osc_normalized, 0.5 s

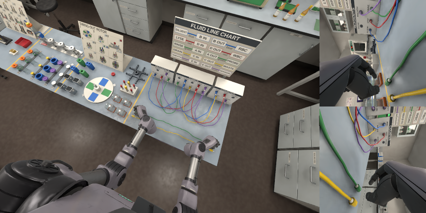R 417 -298 51, 1 -78 -63, 97 -15 21, 9, tips 15 29 125, 22 64 125, 5 43 75, -11 40 66, -27 37 60. L 412 315 52, -10 77 -63, -94 -28 -20, 9, tips 15 -30 125, 22 -64 125, 5 -43 74, -11 -40 66, -27 -38 60. Base. Camera 211 23 926, 33 15 -93, 42 -91 0

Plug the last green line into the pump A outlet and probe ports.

[0.011, 0.007, -0.174, 0.007, 0.018, 0.014, 0.81, 0.000, 0.000, 0.000, 0.000, 0.000, 0.000, 0.000, 0.000, 0.000, 0.000, 0.000, 0.000, 0.000, 0.000, 0.000, 0.004, -0.011, -0.182, 0.000, 0.000, 0.014, 0.82, 0.000, 0.000, 0.000, 0.000, 0.000, 0.000, 0.000, 0.000, 0.000, 0.000, 0.000, 0.000, 0.000, 0.000, 0.000, 0.000, 0.000, 0.000]
